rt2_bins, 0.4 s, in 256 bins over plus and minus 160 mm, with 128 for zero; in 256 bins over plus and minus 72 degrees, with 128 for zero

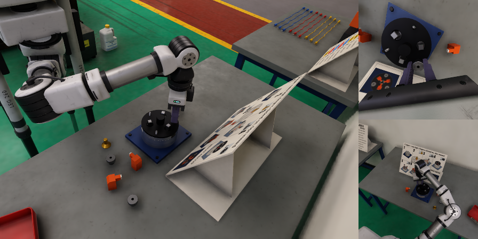R 716 183 941, 1 1 -100, -66 75 0, 25. Base. Camera 1065 -232 1467, -44 55 -71, 70 70 12

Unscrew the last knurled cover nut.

0 129 128 128 128 128 142 173 128 128 128
